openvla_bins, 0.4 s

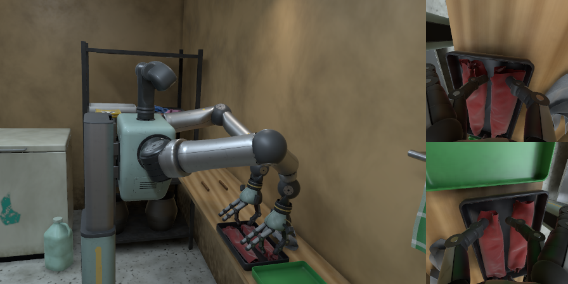R 201 379 1270, -24 95 17, -92 -17 -35, 30, tips 0 -24 145, 23 103 129, 0 23 147, -23 101 130. L 130 325 1479, -24 96 16, 92 17 34, 30, tips 0 25 145, 23 -102 130, 0 -23 147, -23 -103 129. Base. Camera 691, 6 -97 -23

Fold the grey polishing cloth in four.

130 114 124 128 128 127 69 128 127 128 128 128 128 128 130 128 128 128 128 129 114 128 128 128 127 69 128 128 128 128 128 128 128 127 128 128 128 128 128 128 128
